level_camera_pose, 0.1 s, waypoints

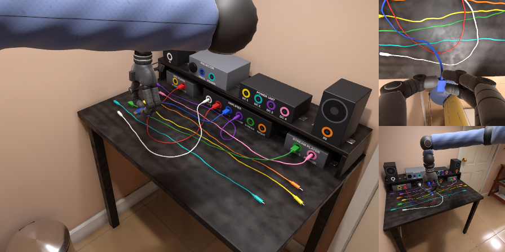R -154 623 928, -5 99 -10, 63 -4 -77, 9, tips 0 -19 159, 15 9 160, -15 17 160. Base. Camera 775, 1 60 80, 100 -1 0
R461656482495599490563496423009t500500500i500500500m500500500 B500500500

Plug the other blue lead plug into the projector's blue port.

R462655483494599491557496418000t500517490i500487492m500486493
